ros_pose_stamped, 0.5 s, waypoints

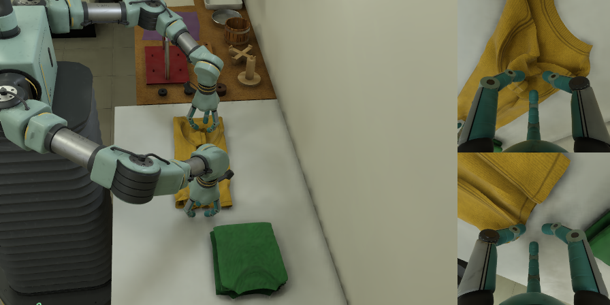R 503 -260 828, -10 10 -99, 0 -99 -10, 32, tips 0 -24 146, 21 12 147, -21 12 147. L 555 85 853, -4 -4 -100, 35 93 -5, 35, tips 0 25 146, 22 -13 146, -22 -13 146. Base. Camera 374 -1165 1995, 15 69 -71, 99 -15 6
right_pose: {position: {x: 0.5025, y: -0.2598, z: 0.8276}, orientation: {x: -0.998, y: -0.002, z: 0.049, w: 0.051}}
right_gripper: {position: 0.0318}
right_thumb: {thumb_x: 0.0000, thumb_y: -0.0237, thumb_z: 0.1463}
right_index: {index_x: 0.0207, index_y: 0.0120, index_z: 0.1467}
right_middle: {middle_x: -0.0207, middle_y: 0.0121, middle_z: 0.1466}
left_pose: {position: {x: 0.5555, y: 0.0848, z: 0.8534}, orientation: {x: -0.179, y: -0.983, z: 0.022, w: 0.018}}
left_gripper: {position: 0.0350}
left_thumb: {thumb_x: 0.0000, thumb_y: 0.0252, thumb_z: 0.1464}
left_index: {index_x: 0.0222, index_y: -0.0126, index_z: 0.1460}
left_middle: {middle_x: -0.0222, middle_y: -0.0130, middle_z: 0.1462}
base: {forward: 0.0000, left: 0.0000, turn_left: 0.000}

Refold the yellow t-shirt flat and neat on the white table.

right_pose: {position: {x: 0.4996, y: -0.2783, z: 0.9001}, orientation: {x: -0.997, y: -0.043, z: 0.045, w: 0.051}}
right_gripper: {position: 0.0319}
right_thumb: {thumb_x: 0.0000, thumb_y: -0.0238, thumb_z: 0.1463}
right_index: {index_x: 0.0209, index_y: 0.0123, index_z: 0.1468}
right_middle: {middle_x: -0.0207, middle_y: 0.0123, middle_z: 0.1465}
left_pose: {position: {x: 0.5592, y: 0.0631, z: 0.9402}, orientation: {x: -0.262, y: -0.965, z: 0.025, w: 0.014}}
left_gripper: {position: 0.0354}
left_thumb: {thumb_x: 0.0000, thumb_y: 0.0255, thumb_z: 0.1463}
left_index: {index_x: 0.0224, index_y: -0.0131, index_z: 0.1463}
left_middle: {middle_x: -0.0232, middle_y: -0.0130, middle_z: 0.1464}
base: {forward: 0.0000, left: -0.0002, turn_left: 0.000}
